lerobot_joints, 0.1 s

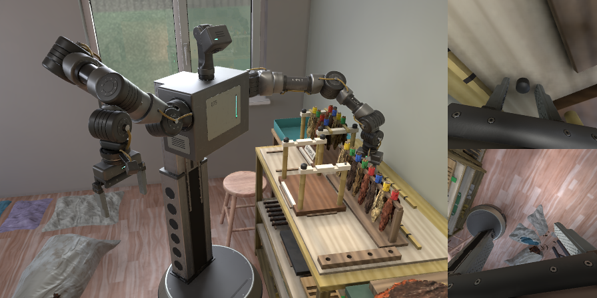R joints 15 136 -22 113 -69 39 105, 270 -599 404, 0 0 -100, 0 -100 0, 110. L joints 90 42 -130 62 -56 10 -155, 569 534 29, 0 14 -99, -100 1 0, 46. Torso joints 769. Camera 940 -1033 931, -55 70 -46, 79 61 -3
{"right_j1.pos": 15.3, "right_j2.pos": 135.9, "right_j3.pos": -22.2, "right_j4.pos": 112.5, "right_j5.pos": -69.2, "right_j6.pos": 39.5, "right_j7.pos": 104.6, "right_grip.pos": 100, "left_j1.pos": 89.9, "left_j2.pos": 42.4, "left_j3.pos": -130.4, "left_j4.pos": 62.2, "left_j5.pos": -56.4, "left_j6.pos": 10.4, "left_j7.pos": -155.4, "left_grip.pos": 42, "t1.pos": 769.2}

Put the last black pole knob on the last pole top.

{"right_j1.pos": 15.3, "right_j2.pos": 135.8, "right_j3.pos": -22.2, "right_j4.pos": 112.5, "right_j5.pos": -69.2, "right_j6.pos": 39.5, "right_j7.pos": 104.6, "right_grip.pos": 100, "left_j1.pos": 89.8, "left_j2.pos": 42.3, "left_j3.pos": -130.4, "left_j4.pos": 62.1, "left_j5.pos": -56.4, "left_j6.pos": 10.4, "left_j7.pos": -155.4, "left_grip.pos": 6, "t1.pos": 769.2}
